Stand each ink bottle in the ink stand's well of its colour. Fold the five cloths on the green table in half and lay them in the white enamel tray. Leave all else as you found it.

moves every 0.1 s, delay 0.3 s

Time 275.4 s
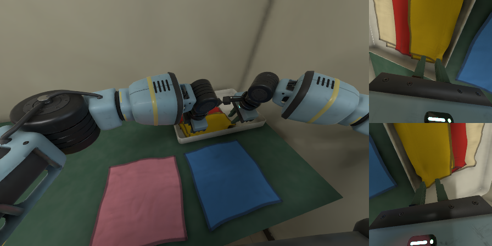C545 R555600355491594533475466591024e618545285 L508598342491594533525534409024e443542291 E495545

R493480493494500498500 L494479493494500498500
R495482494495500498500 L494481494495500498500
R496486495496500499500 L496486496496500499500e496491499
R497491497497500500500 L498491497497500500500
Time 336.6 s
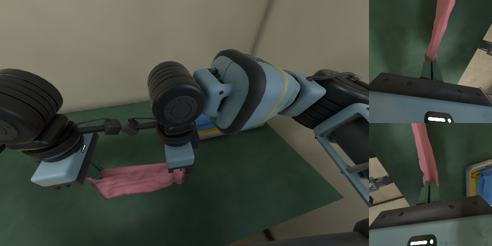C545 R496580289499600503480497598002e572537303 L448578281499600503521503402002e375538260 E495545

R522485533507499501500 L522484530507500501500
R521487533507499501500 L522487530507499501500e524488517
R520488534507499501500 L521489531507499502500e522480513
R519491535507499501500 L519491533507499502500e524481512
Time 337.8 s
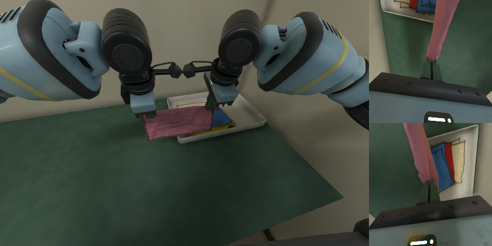C545 R521567336492595531477468592002e597533297 L474564324492595531523532408002e406524281 E495545

R516500539507500501500 L516501538508500502500
R516500538507500501500 L515502538508499502500
R515499538507499502500 L515501537507499501500
R515499537507499502500e502501499 L515501536507500501500
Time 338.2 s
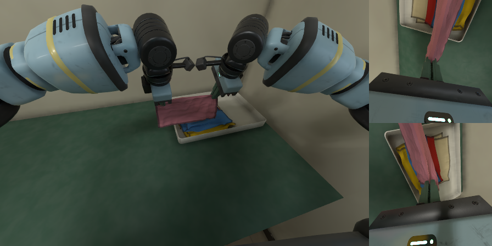C545 R528567353489591541477458588002e601535295 L481564341489591540523542412002e417525286 E495545

R514500535507500501500 L513502535507500502500
R511500532507500501500 L510502532507499502500
R509501529507500502500 L508503529507499502500
R507502526507500502500 L506503527506500502500
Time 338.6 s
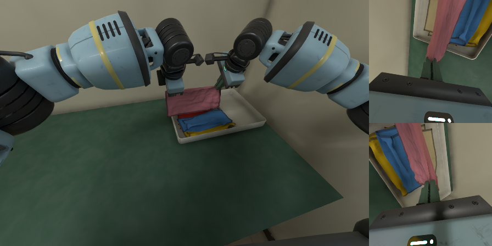C545 R535567370486586549477449583002e602537295 L488565357486586549523551417002e429526289 E495545

R506502524506500501500 L505504525506501501500
R505502523506500501500 L504504524506501501500
R504502523506501502500 L503503523506500502500
R504502523505501502500 L503503523506500502500
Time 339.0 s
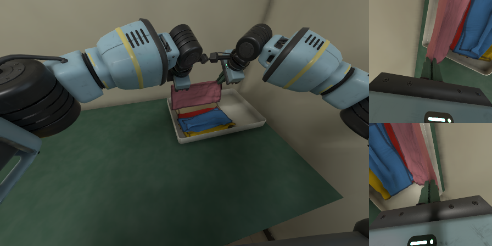C545 R538568382484581557478441578002e600539296 L492565369484581556522559422002e440528290 E495545

R504502521505500501500 L503504522505500501500
R504502518505500501500 L502504519504500501500
R503501514504500501500 L501503515504500501500
R502500510 L501502510503500501500
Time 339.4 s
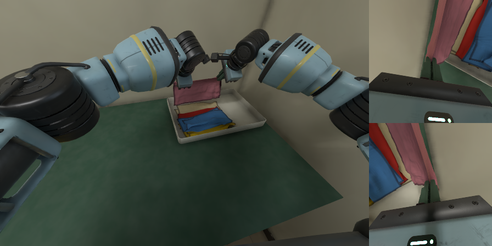C545 R540569391482576562480435574002e597541297 L493566378482576562520565427002e448531290 E495545

R501500506502500500500 L500501506502500501500
R501500503 L499501503
hold
hold
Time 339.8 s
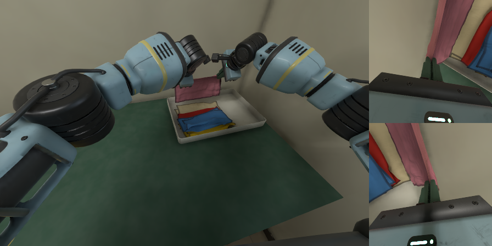C545 R541570398481573566480431570002e595543298 L494567385482573566519569430002e455533289 E495545

hold
hold
hold
hold
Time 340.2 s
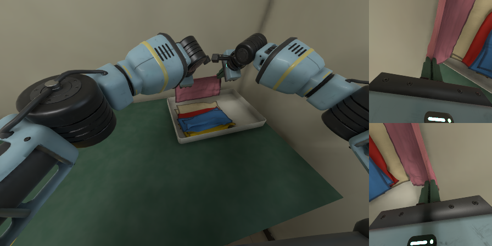C545 R541570398481572567480431569002e595543298 L494567385482572567519569431002e456533289 E495545

R501502500 L500501500
R501504500 L500504500
R500508500501501500500 L499508500501500500500
R500511501 L499511500
R501513500e503503499 L500513500
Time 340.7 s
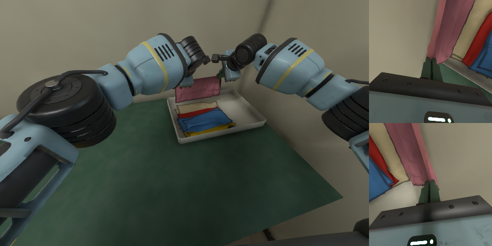C545 R541570398481572567480431569002e595543298 L494567385482572567519569430002e456534289 E495545

R501514499 L500513499
R501513497500500500500 L501513497
R501512496498500500500 L501512495499500500500
R502511494497500500500 L501511493497500500500
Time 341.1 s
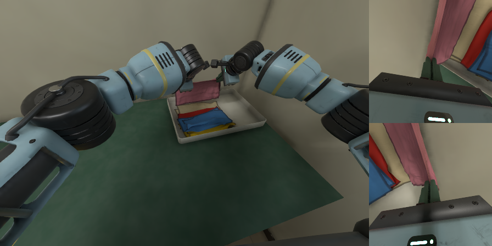C545 R541575398481571567481430569002e596544298 L494573385482572567519570431002e455536290 E495545

R502510492497500499500 L501510492496500500500
R503509491497500499500 L502509491496500499500e497500501
R504508490496500499500 L503508489496499499500e496498500
R504508489496500498500 L503507488496500499500
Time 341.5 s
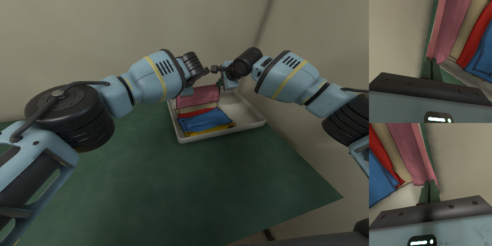C545 R542580396481574565481432571002e597547297 L495578383482574565519568429002e453538290 E495545

R503506488496500498500 L502507488496500499500
R503506488496500499500 L502506489496500499500
R503508489496500499500 L502507489496500499500
R504508489496500499500e505498497 L503508489496500499500
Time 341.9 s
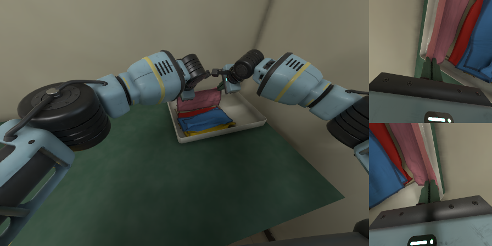C545 R543583391483577561479437574002e599547296 L496580378483578561521563425002e451537290 E495545

R503508489496500499500e504498498 L503508489496499499500
R503508489496500499500e504500498 L503508488496499499500
R504510489496500499500e504500499 L503509488496500499500
R503507490497500499500e505502497 L502507490497500499500
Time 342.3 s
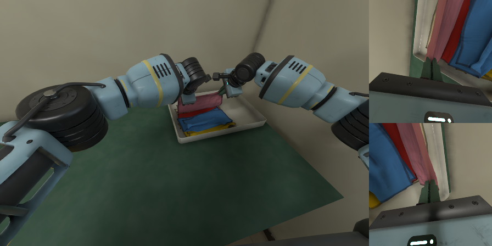C545 R545587386484581556478441578002e602548295 L497584373485581556522558422002e449539291 E495545

R503508490497500499500e505503497 L502508490497500500500
R503508490 L502508490498500500500
R503508490498500499500 L503509490498500500500
R503509491498500499500 L502508490498500500500
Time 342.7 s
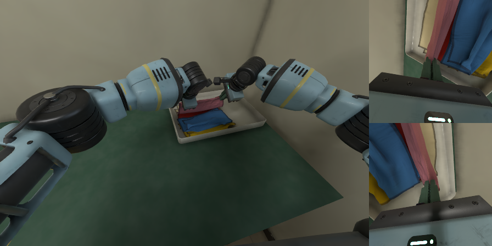C545 R546591381485584552477446581002e604548294 L499588369486584552523554419002e448540291 E495545

R503509491 L502509490498500499500
R503508490498500499500 L502509490498500499500
R503508490 L503508490498500500500
R503509490498501499500 L503507489497500500500
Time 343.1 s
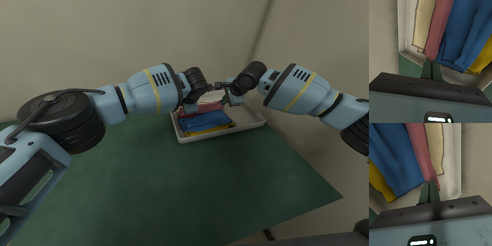C545 R547595377486586549477449583002e607549293 L500592364486586550523552417002e446541291 E495545

R503509489497500500500 L503508489
R503508489497500500500 L502508490497500499500
R503507490497500499500 L502508490497500499500
R503506491 L502506490
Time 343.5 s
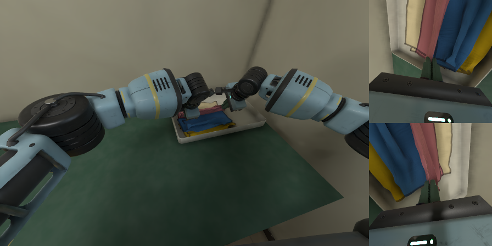C545 R548598373487587547477451584002e609551291 L501595360487587547523549416002e445543291 E495545

R503506491498500499500 L502506491498500500500
R502505492 L502505492
R502504494 L502504493498500500500
R501503496499500500500 L501503495
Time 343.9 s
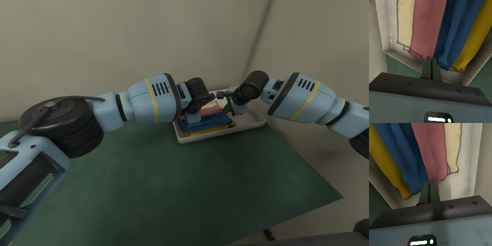C545 R550601368487589544476454586002e611552289 L502598355488589544524546414002e444545291 E495545

R501502498
L500501499
hold
R500500500
